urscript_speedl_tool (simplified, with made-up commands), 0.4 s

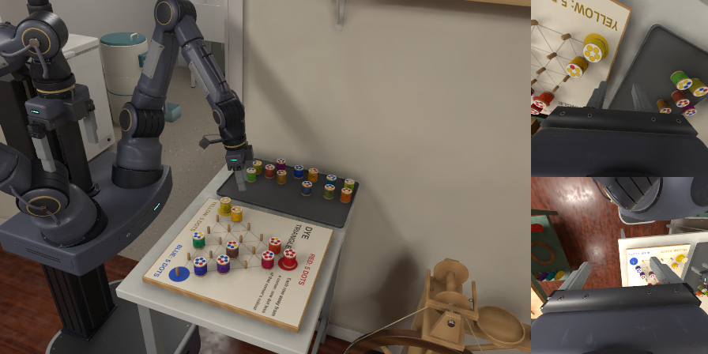R -368 420 717, 0 100 0, 35 0 94, 110. L -42 696 1034, 18 98 -4, 7 3 100, 46. Base. Camera 791, 2 55 84, 100 -4 0

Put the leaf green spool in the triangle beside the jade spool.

right: speedl(in_tool([0.000, 0.000, 0.000, 0.00, 0.00, 0.00]), a=5)
right: rq_move(0)
left: speedl(in_tool([-0.020, 0.222, 0.002, -0.10, 0.28, -0.60]), a=5)
left: rq_move(148)
set_base([0.000, 0.000, 0.000])
